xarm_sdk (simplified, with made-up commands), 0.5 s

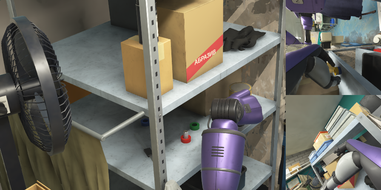R 469 -1 581, 18 98 -2, 89 -15 43, 168, tips 26 -18 216, 37 182 218, 7 183 219, -22 184 213, -49 181 180. L 623 51 36, 63 -44 -64, 58 82 0, 33, tips 26 -41 218, 27 -124 220, 11 -76 130, -17 -70 116, -37 -68 104. Camera -22 1513 1040, 52 -71 -47, -83 -55 -8
right.set_servo_cartesian([469.4, -0.6, 580.5, 93.0, -64.6, 167.1])
right.set_gripper_position(850)
right.move_thumb(26.2, -18.5, 216.2)
right.move_index(36.9, 182.3, 218.3)
right.move_middle(6.9, 183.1, 219.3)
right.move_ring(-21.9, 183.8, 212.8)
right.move_little(-49.1, 180.7, 180.0)
left.set_servo_cartesian([622.6, 51.2, 36.0, -179.6, 50.2, 145.2])
left.set_gripper_position(166)
left.move_thumb(25.8, -40.8, 217.7)
left.move_index(26.6, -123.6, 219.8)
left.move_middle(10.9, -75.8, 129.8)
left.move_ring(-17.0, -70.2, 115.6)
left.move_little(-37.1, -68.1, 104.1)

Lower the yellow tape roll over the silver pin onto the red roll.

right.set_servo_cartesian([469.4, -0.4, 580.4, 92.9, -64.6, 167.1])
left.set_servo_cartesian([622.4, 51.4, 36.1, -179.6, 50.2, 145.2])
left.set_gripper_position(96)
left.move_thumb(26.5, -50.1, 216.7)
left.move_index(26.8, -113.7, 218.0)
left.move_middle(10.9, -75.8, 127.8)
left.move_ring(-17.0, -70.2, 113.6)
left.move_little(-37.1, -68.1, 102.1)
